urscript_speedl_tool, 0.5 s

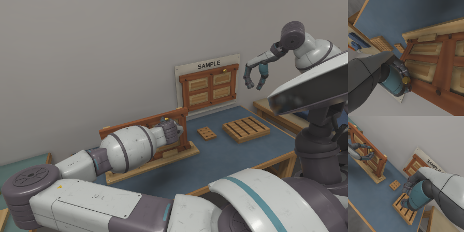R 351 374 883, 1 100 0, -64 1 77, 20, tips 21 38 154, 34 78 155, 9 78 155. L -83 533 877, -37 -2 93, -68 -67 -29, 23, tips 22 -36 153, 34 -78 155, 9 -79 154. Base. Camera 1610, -4 50 87, 100 9 0

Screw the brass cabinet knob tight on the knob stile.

speedl(in_tool([0.000, 0.000, 0.000, 0.00, 0.00, 0.00]), a=5) # right
rq_move(212) # right
set_thumb([0.000, 0.000, 0.000]) # right
set_index([0.000, 0.000, 0.000]) # right
set_middle([0.000, 0.000, 0.000]) # right
speedl(in_tool([-0.002, -0.001, 0.000, 0.01, 0.00, 1.72]), a=5) # left
rq_move(238) # left
set_thumb([0.000, 0.000, 0.000]) # left
set_index([0.000, 0.000, 0.000]) # left
set_middle([0.000, 0.000, 0.000]) # left
set_base([0.000, 0.000, 0.000])
